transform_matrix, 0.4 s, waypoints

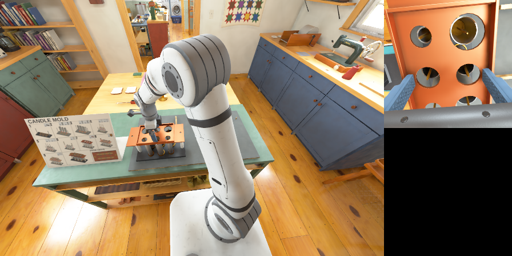R 466 281 190, 0 0 -100, 100 -2 0, 101. Base. Head -7 49. Camera 1 141 739, 65 -8 -75, -12 -99 0
matrix: 0.021 1.000 0.003 0.466 1.000 -0.021 0.001 0.281 0.001 0.003 -1.000 0.190; gripper: 0.101
base: 0.000 0.000 0.000
head: -0.122 0.855

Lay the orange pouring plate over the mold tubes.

matrix: 0.016 1.000 0.004 0.466 1.000 -0.016 0.002 0.281 0.002 0.004 -1.000 0.188; gripper: 0.110
head: -0.120 0.855
